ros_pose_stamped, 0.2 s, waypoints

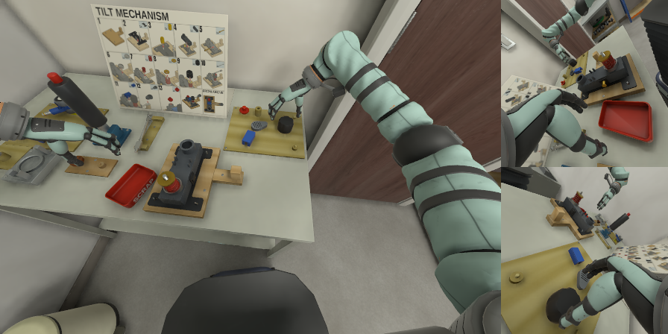R 636 -177 69, 0 1 -100, -1 100 1, 76, tips 12 -5 105, 20 83 105, 5 83 105. L 481 317 110, 0 0 -100, -39 92 0, 65, tips 13 -1 105, 20 -78 106, 5 -78 105. Base. Head -6 42. Camera 217 -8 440, 52 -8 -85, -10 -99 3
right_pose: {position: {x: 0.6359, y: -0.1774, z: 0.0689}, orientation: {x: 0.005, y: -1.000, z: -0.007, w: 0.000}}
right_gripper: {position: 0.0760}
right_thumb: {thumb_x: 0.0124, thumb_y: -0.0053, thumb_z: 0.1047}
right_index: {index_x: 0.0204, index_y: 0.0833, index_z: 0.1050}
right_middle: {middle_x: 0.0052, middle_y: 0.0834, middle_z: 0.1050}
left_pose: {position: {x: 0.4814, y: 0.3167, z: 0.1102}, orientation: {x: -0.200, y: 0.980, z: 0.001, w: 0.002}}
left_gripper: {position: 0.0646}
left_thumb: {thumb_x: 0.0127, thumb_y: -0.0008, thumb_z: 0.1046}
left_index: {index_x: 0.0199, index_y: -0.0781, index_z: 0.1055}
left_middle: {middle_x: 0.0055, middle_y: -0.0779, middle_z: 0.1054}
base: {forward: 0.0000, left: 0.0000, turn_left: 0.000}
head: {pan: -0.106, tilt: 0.733}

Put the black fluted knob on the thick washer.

right_pose: {position: {x: 0.6435, y: -0.1877, z: 0.0592}, orientation: {x: 0.027, y: -1.000, z: -0.001, w: -0.003}}
right_thumb: {thumb_x: 0.0125, thumb_y: -0.0053, thumb_z: 0.1048}
right_index: {index_x: 0.0203, index_y: 0.0833, index_z: 0.1049}
right_middle: {middle_x: 0.0051, middle_y: 0.0842, middle_z: 0.1049}
left_pose: {position: {x: 0.4812, y: 0.3169, z: 0.1102}, orientation: {x: -0.200, y: 0.980, z: 0.000, w: 0.002}}
left_gripper: {position: 0.0651}
left_thumb: {thumb_x: 0.0127, thumb_y: -0.0006, thumb_z: 0.1042}
left_middle: {middle_x: 0.0054, middle_y: -0.0781, middle_z: 0.1054}
base: {forward: 0.0000, left: -0.0001, turn_left: 0.000}
head: {pan: -0.105, tilt: 0.733}
